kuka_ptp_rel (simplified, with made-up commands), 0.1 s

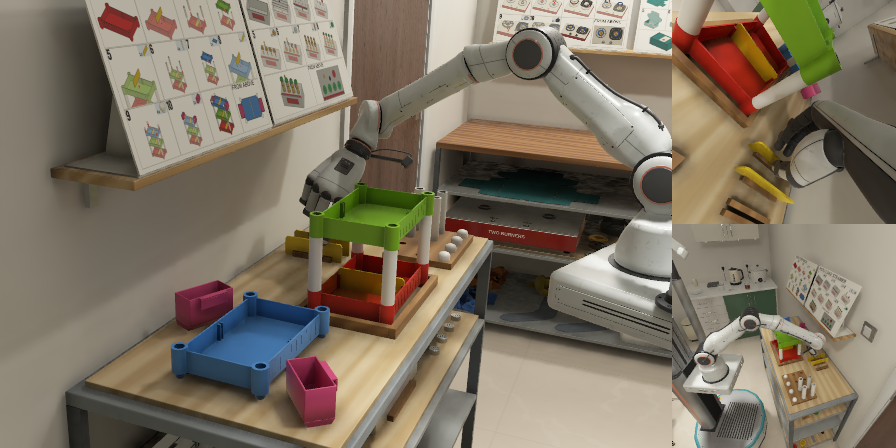R joints -11 47 75 29 68 -153, 719 266 80, 32 10 -94, -38 93 -3, 17, tips 21 47 177, 33 86 178, 9 85 178, -14 57 94, -30 55 85. Torso joints 520. Base. Camera -497 1471 667, 66 -68 -31, -71 -71 3

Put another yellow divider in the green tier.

PTP_REL {A1 0.00, A2 0.77, A3 -0.10, A4 0.50, A5 -0.55, A6 -0.42}
GRIP(16.9)
